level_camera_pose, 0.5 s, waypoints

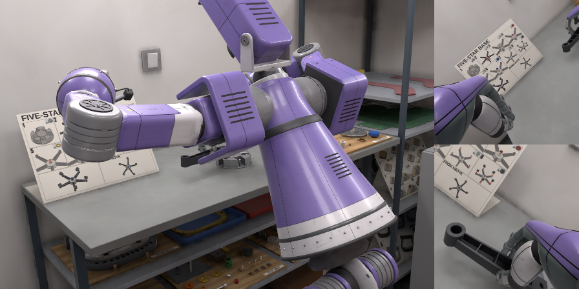R -52 506 1584, -4 100 -4, -69 0 73, 24, tips 15 28 124, 24 67 125, 6 68 125, -10 43 56. L -323 360 1171, 0 100 0, 41 0 -91, 0, tips 14 -42 123, 21 -50 125, 4 -50 125, -13 -51 122. Base. Camera 582, -1 29 96, 100 4 0
R487626646496600496431500573024t500500500i500500500m500500500r500500500 L419590543500600500541500409000t500500500i500500500m500500500r500500500 B500500500

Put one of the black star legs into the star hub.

R487627645495600496431499573010t503529489i497485495m500485494 Lt501498500i500502499m500501499
